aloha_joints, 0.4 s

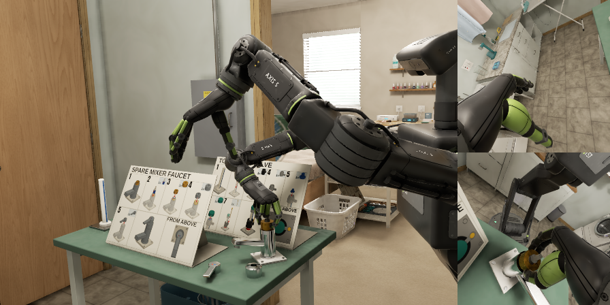R joints 96 45 -109 71 -50 98 56, 457 -285 122, 0 0 -100, -84 55 0, 33, tips 13 22 124, 24 71 125, 6 70 125, -10 42 56, -22 42 51. L joints 109 31 -69 80 73 -98 45, 569 162 421, 0 0 -100, -100 0 0, 96, tips 15 12 123, 21 -106 124, 4 -106 125, -13 -107 122, -28 -104 102. Torso joints 464. Base. Camera 425 1043 572, 11 -98 -16, -99 -10 -5
[1.899, 0.549, -1.207, 1.399, 1.267, -1.707, 0.780, 1.00, 0.015, 0.012, 0.123, 0.021, -0.106, 0.124, 0.004, -0.106, 0.125, -0.013, -0.107, 0.122, -0.028, -0.104, 0.102, 1.679, 0.779, -1.910, 1.234, -0.875, 1.708, 0.977, 0.35, 0.013, 0.022, 0.124, 0.024, 0.071, 0.125, 0.006, 0.070, 0.125, -0.010, 0.042, 0.056, -0.022, 0.042, 0.051, 0.464, 0.000, 0.000, 0.000]

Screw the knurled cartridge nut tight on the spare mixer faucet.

[1.900, 0.548, -1.207, 1.398, 1.268, -1.708, 0.780, 1.00, 0.015, 0.012, 0.123, 0.021, -0.106, 0.124, 0.004, -0.106, 0.125, -0.013, -0.107, 0.122, -0.028, -0.104, 0.102, 1.741, 1.067, -1.946, 1.519, -0.824, 1.205, 1.683, 0.18, 0.019, 0.044, 0.119, 0.023, 0.063, 0.123, 0.006, 0.060, 0.122, -0.011, 0.044, 0.055, -0.022, 0.042, 0.051, 0.463, 0.000, 0.000, 0.000]
